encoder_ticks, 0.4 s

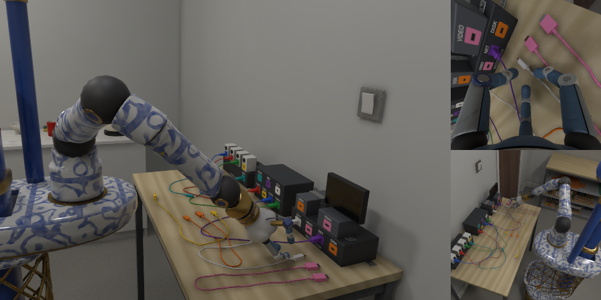R joints 83 60 48 104 -20 3 135, 546 -341 51, 70 0 -71, -71 -2 -70, 31, tips 0 -24 146, 21 12 146, -20 12 146. Torso joints 513. Base. Camera 59 -1050 547, 38 88 -27, 92 -39 4
2992,2734,2590,3226,1825,2081,3583,31,0,-24,146,21,12,146,-20,12,146,513,0,0,2048

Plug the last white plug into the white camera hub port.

2938,2803,2601,3121,1757,2135,3613,31,0,-23,147,21,12,146,-20,11,146,512,0,0,2048
